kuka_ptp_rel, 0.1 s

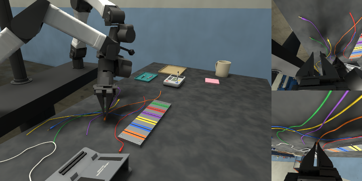R joints 39 52 68 75 128 110, 435 -86 25, 24 -60 -76, 92 40 -3, 5. L joints 26 19 98 61 68 -83, 371 126 107, -12 -35 -93, 95 -32 -1, 21. Camera 699 -570 361, -27 88 -40, 95 31 2

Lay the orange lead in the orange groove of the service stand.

R: PTP_REL {A1 -1.34, A2 -1.84, A3 1.31, A4 1.54, A5 -0.50, A6 1.34}
R: GRIP(2.7)
L: PTP_REL {A1 0.46, A2 1.83, A3 -2.50, A4 0.23, A5 -0.97, A6 0.90}
